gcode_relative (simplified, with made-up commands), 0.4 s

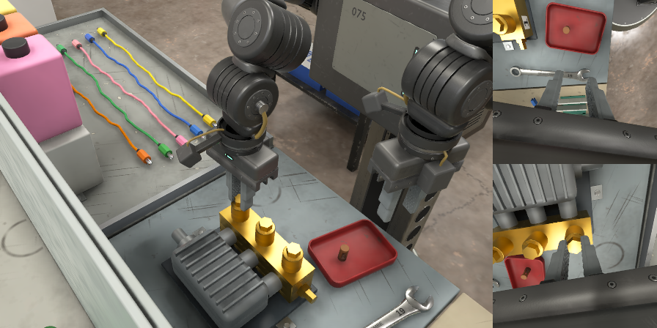R 501 67 109, 0 0 -100, 13 -99 0, 18. L 365 259 178, 0 0 -100, -97 24 0, 34. Camera 785 457 650, -43 -58 -69, -81 59 2

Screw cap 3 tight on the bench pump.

T1 G91 G1 X0.0 Y0.0 Z0.0 A0.0 B0.0 C-0.2 S39.2
